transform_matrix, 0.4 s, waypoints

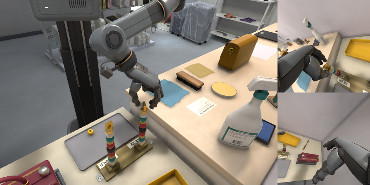R 549 -130 551, 0 0 -100, 100 0 0, 96, tips 17 -13 122, 29 106 123, 6 107 125, -18 107 121. L 581 232 244, -1 0 -100, -25 -97 0, 28, tips 17 -25 123, 26 -69 125, 6 -69 124, -13 -40 66. Base. Camera 977 97 606, -76 22 -61, 24 97 4
right matrix: -0.001 1.000 -0.001 0.549 1.000 0.001 0.000 -0.130 0.000 -0.001 -1.000 0.551; gripper: 0.096; thumb: 0.017 -0.013 0.122; index: 0.029 0.106 0.123; middle: 0.006 0.107 0.125; ring: -0.018 0.107 0.121
left matrix: 0.967 -0.254 -0.009 0.581 -0.254 -0.967 0.004 0.232 -0.010 -0.002 -1.000 0.244; gripper: 0.028; thumb: 0.017 -0.025 0.123; index: 0.026 -0.069 0.125; middle: 0.006 -0.069 0.124; ring: -0.013 -0.040 0.066
base: 0.000 0.000 0.000

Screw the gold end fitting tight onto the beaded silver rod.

left matrix: 0.958 -0.287 -0.010 0.581 -0.287 -0.958 -0.004 0.231 -0.009 0.007 -1.000 0.244; gripper: 0.017; thumb: 0.017 -0.029 0.123; index: 0.024 -0.062 0.125; middle: 0.006 -0.062 0.124
